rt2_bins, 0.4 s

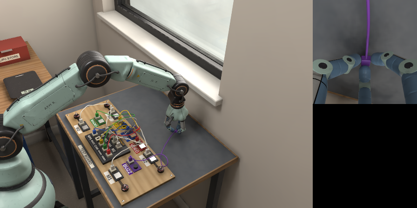R 543 -328 32, 8 1 -100, 39 92 4, 14, tips 0 -15 147, 16 9 147, -10 6 147. Base. Camera -310 -828 934, 64 46 -61, 59 -81 0

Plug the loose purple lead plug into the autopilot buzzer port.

0 128 128 136 128 128 128 243 128 131 127 126 126 127 132 126 126 128 128 128
